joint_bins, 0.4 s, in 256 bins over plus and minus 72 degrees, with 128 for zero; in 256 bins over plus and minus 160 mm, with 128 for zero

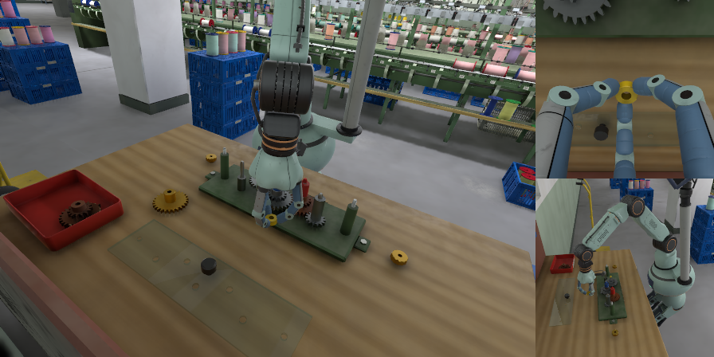R joints -28 28 88 -6 55 -30, 468 249 77, 1 0 -100, 50 87 0, 18, tips 0 -15 146, 15 9 146, -16 9 146. Torso joints 227. Base. Camera 841 449 446, -72 -42 -55, -54 84 8

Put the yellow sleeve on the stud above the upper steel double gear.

130 103 156 128 125 126 5 128 128 128 128 128 128 128 128 128 128 128 128 128
